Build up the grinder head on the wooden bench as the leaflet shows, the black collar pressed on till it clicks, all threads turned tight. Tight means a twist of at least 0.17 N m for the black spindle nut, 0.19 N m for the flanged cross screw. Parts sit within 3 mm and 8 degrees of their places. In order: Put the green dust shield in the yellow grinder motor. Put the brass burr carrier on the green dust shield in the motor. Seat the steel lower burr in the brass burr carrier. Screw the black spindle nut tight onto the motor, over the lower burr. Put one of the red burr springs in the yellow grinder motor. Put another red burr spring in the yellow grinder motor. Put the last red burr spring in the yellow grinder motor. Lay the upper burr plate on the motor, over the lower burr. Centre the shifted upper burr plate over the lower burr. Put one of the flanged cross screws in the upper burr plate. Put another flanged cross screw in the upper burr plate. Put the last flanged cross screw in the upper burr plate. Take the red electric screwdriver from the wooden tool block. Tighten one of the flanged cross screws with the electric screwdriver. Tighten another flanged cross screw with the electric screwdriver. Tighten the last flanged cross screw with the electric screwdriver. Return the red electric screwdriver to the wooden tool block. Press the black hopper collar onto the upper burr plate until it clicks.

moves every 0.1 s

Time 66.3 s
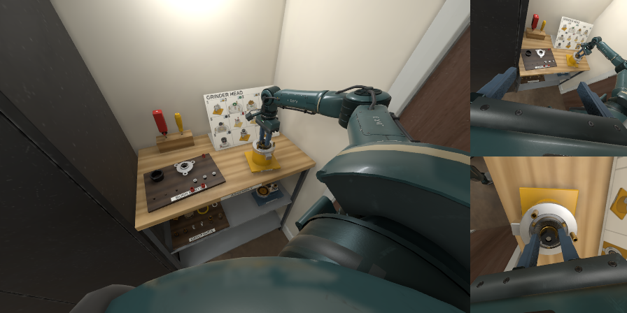C541 R535614401500600501446499584034e576544339 L423499257512561579598480500110e378522182 E462542

R500500500499444500500
R499500500500444500500
R500500500500447500500
R501500500500466500500
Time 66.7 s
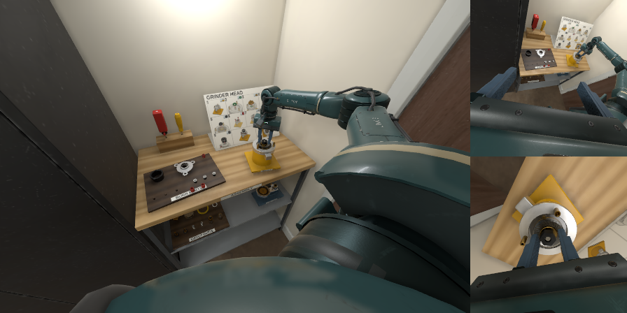C541 R535614401500600500402500521034e576544340 L423499257512561579598480500110e378522182 E462542

R500500500500486500500
hold
hold
R500500500500501500481
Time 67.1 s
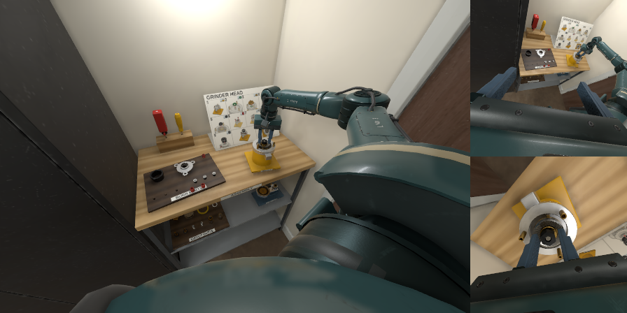C541 R535614401500600500400500509034e576544340 L423499256512561579598480500110e378522182 E462542

hold
R500500500500500500500
hold
hold
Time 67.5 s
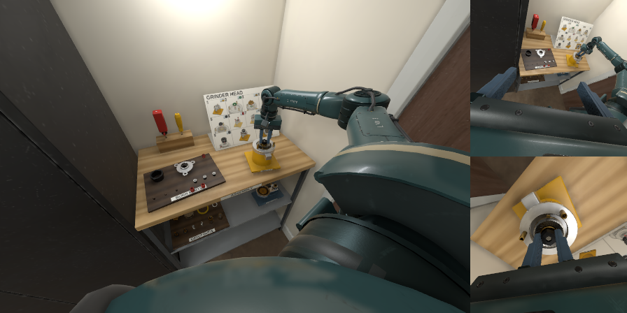C541 R535614401500600500400500509023e576544340 L423499256512561579598480500110e378522182 E462542

hold
R499500501500522500490e499497500
R499500501500545500500
R499500501500556500500
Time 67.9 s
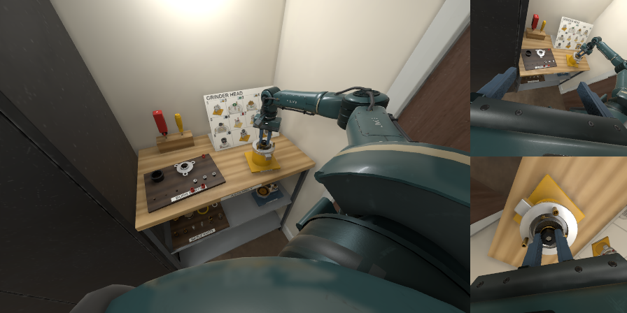C541 R535614401500600500412500547023e575544340 L423500256512560579598480500110e378523182 E462542

R500500500500557500500
R500500500501557500500
R500500500500557500500
R500500500500556500500e500497500
